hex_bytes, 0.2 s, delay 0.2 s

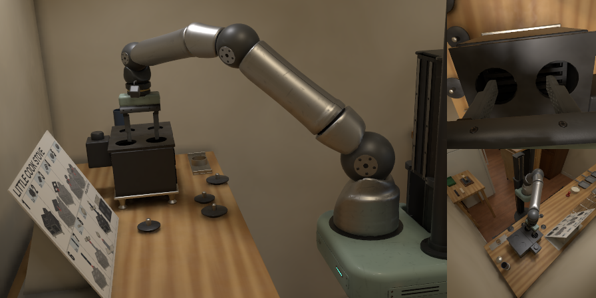R -249 412 1480, 0 100 0, -99 0 -13, 66. Base. Camera 606, -2 30 95, 100 5 0

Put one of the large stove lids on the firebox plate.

8BC6B77697618CD96366F800800800
